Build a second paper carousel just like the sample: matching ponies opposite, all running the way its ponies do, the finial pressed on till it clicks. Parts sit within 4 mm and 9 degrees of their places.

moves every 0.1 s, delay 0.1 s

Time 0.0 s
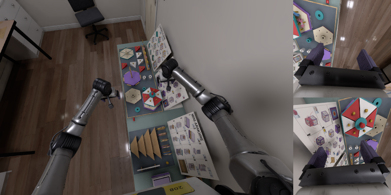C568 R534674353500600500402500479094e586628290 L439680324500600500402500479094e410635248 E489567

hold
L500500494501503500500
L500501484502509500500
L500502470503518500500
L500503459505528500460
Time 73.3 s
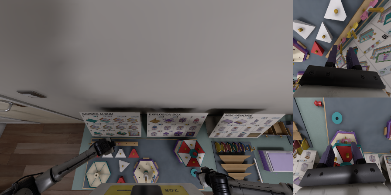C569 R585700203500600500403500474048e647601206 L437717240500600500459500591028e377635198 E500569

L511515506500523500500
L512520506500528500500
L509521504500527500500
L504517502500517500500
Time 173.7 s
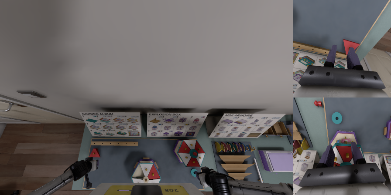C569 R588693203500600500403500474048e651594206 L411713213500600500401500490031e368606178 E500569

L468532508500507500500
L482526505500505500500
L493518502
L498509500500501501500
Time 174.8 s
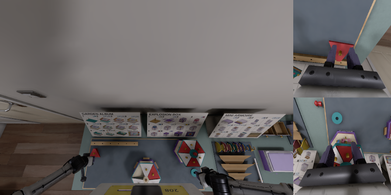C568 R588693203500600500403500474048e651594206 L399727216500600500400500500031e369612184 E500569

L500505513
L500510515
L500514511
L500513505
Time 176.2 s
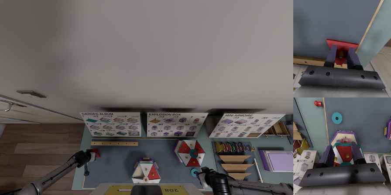C568 R588693203500600500403500474048e651594206 L399735222500600500400500499031e374619188 E500569

hold
hold
hold
hold
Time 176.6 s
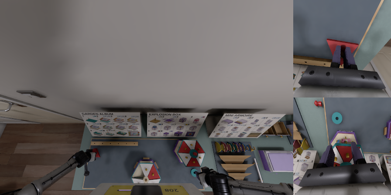C568 R588693203500600500403500474048e651594206 L399735222500600500400500499011e374619188 E500569

hold
hold
L500497500
L500494500
L499489500
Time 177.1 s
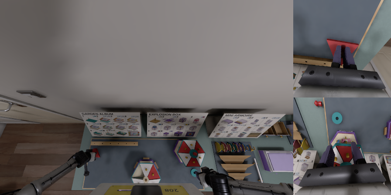C568 R588693203500600500403500474048e651594206 L399733222500600500400500500010e373618187 E500569

L501484499500501500500
L509479498500506500500
L519474496500513500500
L532470492500520499500
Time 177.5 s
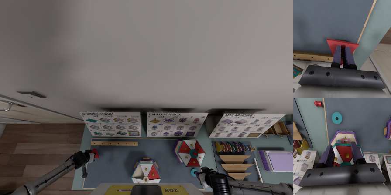C569 R588693203500600500403500474048e651594206 L402726222499600500400499506010e370614187 E500569

L542469490500525499500
L549470489500530500500
L551471489500535500500
L551473489500539500500
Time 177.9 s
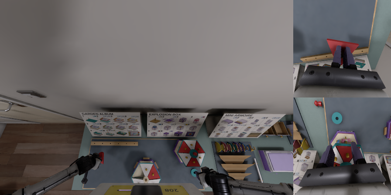C568 R588693203500600500403500474048e651594206 L420713217500600500410500544010e368611187 E500569

L551475489500541500500
L551477489500542500500
L550478489500543500500
L550479489500543500500
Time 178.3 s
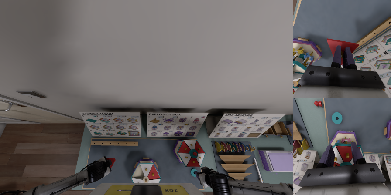C569 R588693203500600500403500474048e651594206 L442702213500600501453499588010e372617189 E500569

L551480488499541500500e525530512
L553480488499539500500
L554481488500536500500
L555484486500532500500
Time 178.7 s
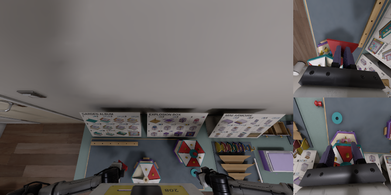C568 R588693203500600500403500474048e650594206 L464693208500600500512500599010e383630193 E500569

L553488487500527500500
L544497490500520500500
L532505492500514499500
L518512494499508500500
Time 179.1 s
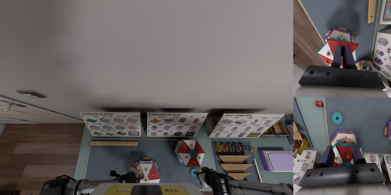C568 R588693203500600500403500474048e650594206 L486690202500600501549499587010e405645196 E500569

L507515497
L502514498
L502510498500500499500
L501506499
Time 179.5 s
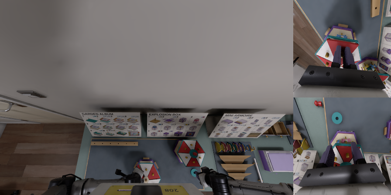C568 R588693203500600500403500474048e650594206 L488696201499600500551500586010e407646196 E500569

L500503500
hold
hold
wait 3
L502502500
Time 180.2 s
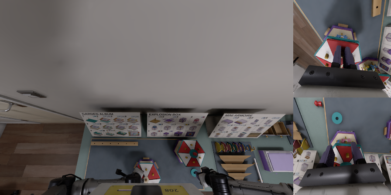C568 R588693203500600500403500474048e650594206 L489697201500600500551500586010e407646196 E500569

L504504499
L503505499500499500500
L501504500
L500504500
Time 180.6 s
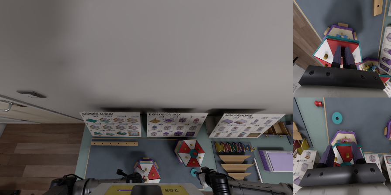C568 R588693203500600500403500474048e650594206 L490698201500600500550500586010e408647196 E500569

L500504500
L500504500
hold
L500501500
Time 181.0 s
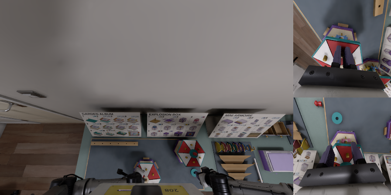C568 R588693203500600500403500474048e650594206 L490700201500600500550500586010e408647196 E500569

hold
hold
L500500500
L500500500500500500518
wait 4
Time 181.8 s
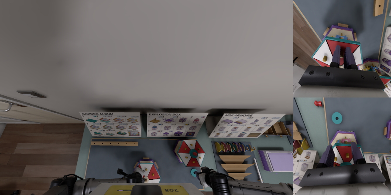C568 R588693203500600500403500474048e650594206 L490700201500600500550500586018e408647196 E500569

hold
R500501499
R502508497502501500500 L500497500
R503518494504503501524 L499492500
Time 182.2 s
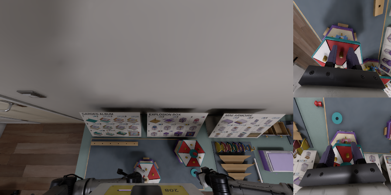C568 R588693203500600500403500475048e650594206 L490700201500600500550500586028e408647196 E500569

R505530489508506502500e493516493 L495484500
R507539486512508503500e490522487 L488478500
R509545485517510503500e485528479 L471477501
R509547484519512502500 L454479501
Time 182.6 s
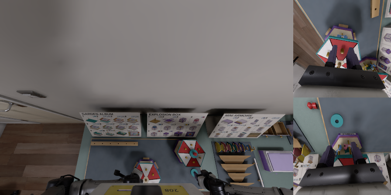C568 R591708198498599515401500484050e648601202 L486693201500600500550500586028e405646196 E500569

R507545485517511502500 L442486501
R506540487514509501500 L439494501
R506530491509506500500 L438500502
R503521495505503500500 L437503502
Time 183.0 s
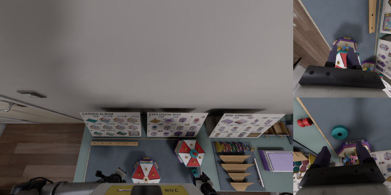C569 R595726192499593538400500499072e638614191 L462688201500600500550500586028e384631197 E500569

R502512499503501500500 L438505502
R501506500 L439507502
L441508502
L446509502
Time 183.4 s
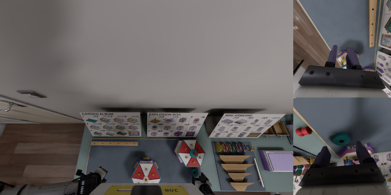C569 R592738191500591541400500500072e631626188 L431697202500600500550500587028e361615200 E500569

L458507501
L472505500
L486503500
hold
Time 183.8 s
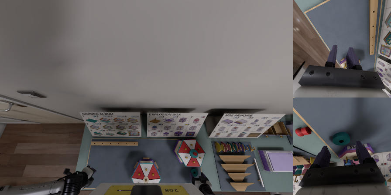C569 R592738191500591541400500500072e631626188 L415700202500600500550500587028e354600202 E500569

hold
hold
R500503505
R501507509
R500511509
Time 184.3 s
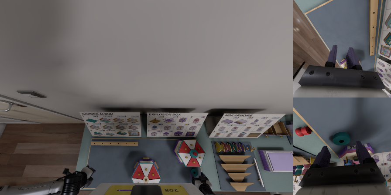C569 R595731192500591541400500500072e634619188 L418693202500600500550500586028e357593203 E500569

R500513506
R500512503e494509504
R500509501
R500506500
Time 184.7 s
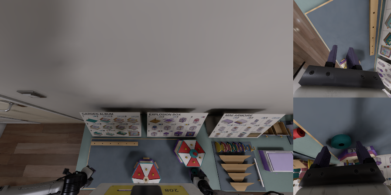C569 R596736195500591541400500500072e632622189 L418693202500600500550500586028e357593203 E500569

R500504499
hold
R500501500
R500500500500501500460
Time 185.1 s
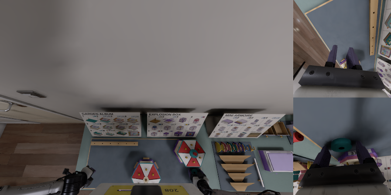C568 R595738195500591541400500500072e630624189 L418693202500600500550500586028e357593203 E500569

R500500500500501500460
R500500500500500500460
hold
R500500500500500500460
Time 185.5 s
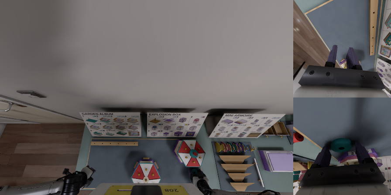C568 R595738195500591541400500501065e630624189 L418693202500600500550500586028e357593203 E500569

R500500500500500500460
R500500500500500500460
R500500500500500500490
R500500500500500500490
R500500500500500500490
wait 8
R500498500
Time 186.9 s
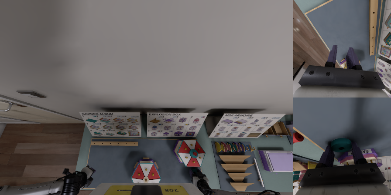C568 R595738195500591541400500501050e630624189 L418693202500600500550500586028e357593203 E500569

R500494500
R501489500
R499484500
R490478500
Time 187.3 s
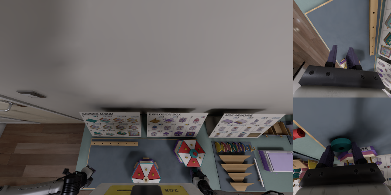C568 R596735195500591541400500501050e632622189 L418693202500600500550500586028e357593203 E500569

R479472500
R465468500
R455467501e498501499
R448468501e493508497
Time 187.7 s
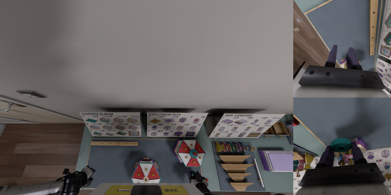C568 R585722195500591541400500501050e635618189 L418693202500600500550500586028e357593203 E500569

R446469501e488513493
R446471500e483516491
R446472500e479519490
R445472501501500500500e474522488
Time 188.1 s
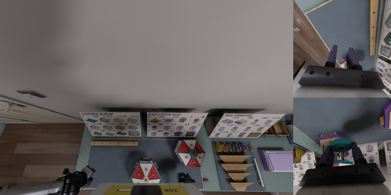C569 R562709195500591541400500501050e631622186 L418693202500600500550500586028e357593203 E500569

R445473500e470524487
R444474500e465524486
R444474501e461525486
R444475501e457524486
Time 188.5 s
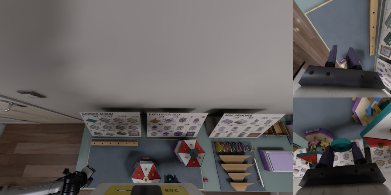C569 R538698195500591541400500501050e618632181 L418693202500600500550500586028e357593203 E500569

R445476500e453523487
R445477500e450520488
R448480501e450517489
R458486500e459513492
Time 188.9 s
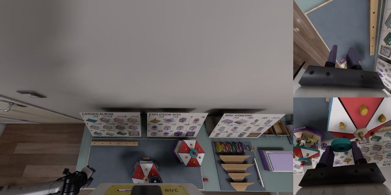C569 R511687195500591542400500501050e593644174 L418693202500600500550500586028e357593203 E500569

R470494500e470508496
R485503500
R495509501
R500511500
